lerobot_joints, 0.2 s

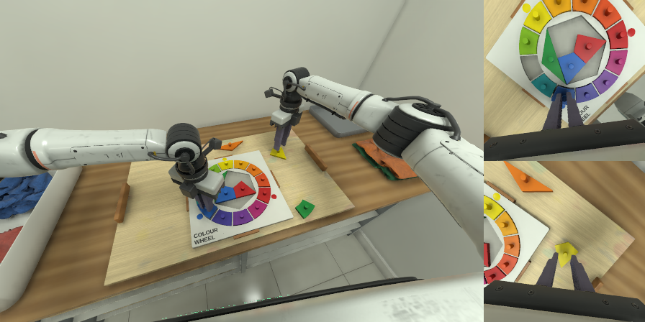R joints 82 24 -82 49 -98 88 -10, 619 -238 71, 0 1 -100, 58 -82 -1, 32. L joints 88 26 -100 108 -95 80 -129, 395 65 57, 0 0 -100, -53 -85 1, 12. Torso joints 357. Base. Camera 148 -11 524, 66 -9 -74, -14 -99 0
{"right_j1.pos": 81.7, "right_j2.pos": 23.6, "right_j3.pos": -82.3, "right_j4.pos": 48.8, "right_j5.pos": -98.2, "right_j6.pos": 88.1, "right_j7.pos": -10.5, "right_grip.pos": 25, "left_j1.pos": 87.9, "left_j2.pos": 25.5, "left_j3.pos": -99.8, "left_j4.pos": 107.6, "left_j5.pos": -95.0, "left_j6.pos": 80.1, "left_j7.pos": -129.2, "left_grip.pos": 9, "t1.pos": 357.3, "forward.pos": 0.0, "left.pos": 0.0, "turn_left.pos": 0.0}

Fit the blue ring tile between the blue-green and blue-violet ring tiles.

{"right_j1.pos": 81.7, "right_j2.pos": 23.5, "right_j3.pos": -82.5, "right_j4.pos": 48.6, "right_j5.pos": -98.6, "right_j6.pos": 87.7, "right_j7.pos": -10.2, "right_grip.pos": 25, "left_j1.pos": 87.8, "left_j2.pos": 25.5, "left_j3.pos": -99.9, "left_j4.pos": 107.4, "left_j5.pos": -95.1, "left_j6.pos": 80.0, "left_j7.pos": -129.2, "left_grip.pos": 0, "t1.pos": 357.3, "forward.pos": 0.0, "left.pos": 0.0, "turn_left.pos": 0.0}
